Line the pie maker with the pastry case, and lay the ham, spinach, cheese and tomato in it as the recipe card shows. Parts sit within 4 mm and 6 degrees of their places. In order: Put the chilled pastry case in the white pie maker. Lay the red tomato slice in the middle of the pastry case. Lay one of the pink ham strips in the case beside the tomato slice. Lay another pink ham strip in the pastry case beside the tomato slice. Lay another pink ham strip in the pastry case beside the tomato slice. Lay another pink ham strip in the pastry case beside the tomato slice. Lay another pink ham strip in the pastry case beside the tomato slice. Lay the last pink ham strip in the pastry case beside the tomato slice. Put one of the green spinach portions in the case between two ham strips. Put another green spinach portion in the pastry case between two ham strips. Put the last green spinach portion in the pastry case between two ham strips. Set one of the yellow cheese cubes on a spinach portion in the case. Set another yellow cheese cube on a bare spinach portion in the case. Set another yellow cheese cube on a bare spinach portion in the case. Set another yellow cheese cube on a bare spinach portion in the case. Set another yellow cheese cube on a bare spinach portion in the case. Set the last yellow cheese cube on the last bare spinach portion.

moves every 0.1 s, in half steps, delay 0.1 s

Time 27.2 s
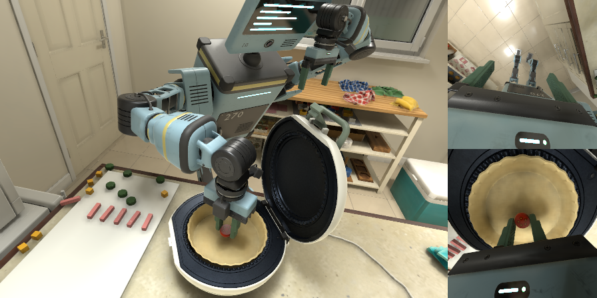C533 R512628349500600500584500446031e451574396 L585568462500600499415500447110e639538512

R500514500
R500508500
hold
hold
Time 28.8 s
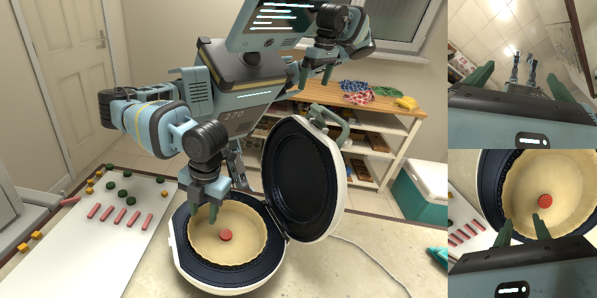C533 R494620354500600500589499455042e437573401 L585568462500600499415500447110e639538512

R393500532501474501484
R394506531501476501500
R398516529501476501500
R411538525500476500500
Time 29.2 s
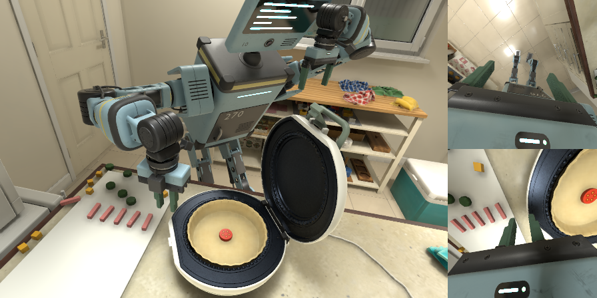C533 R471621361501600500596499473026e419578413 L585568463500600499415500447110e639538512

R429560521499478501500
R458564512500486503500
R484552504501494501500
R497530500
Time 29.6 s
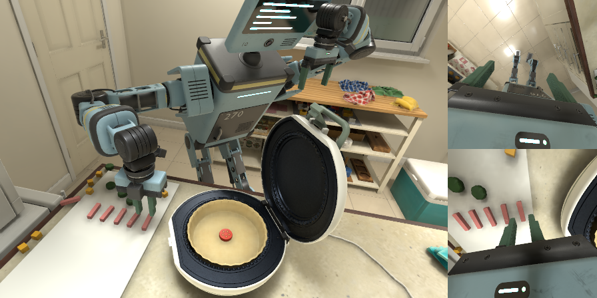C533 R459632365500600500599500486026e409584422 L585568463500600499415500447110e639538512

hold
hold
hold
R500516503
R500530506
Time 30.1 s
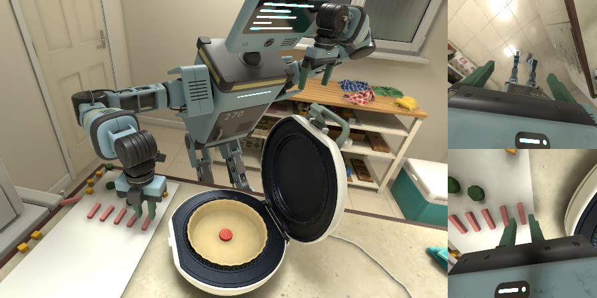C533 R458635365500600500599500486026e408585423 L585568463500600499415500447110e639538512

R499530504
R499520501
R500514500
R500508500
